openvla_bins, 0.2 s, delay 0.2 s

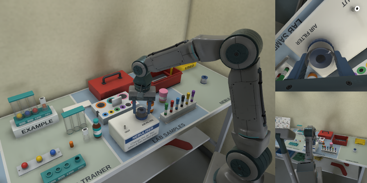R 18 86 945, -1 82 57, -100 -3 1, 52. Camera 736, 1 -82 -57

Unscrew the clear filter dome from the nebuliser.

126 129 127 130 55 76 96
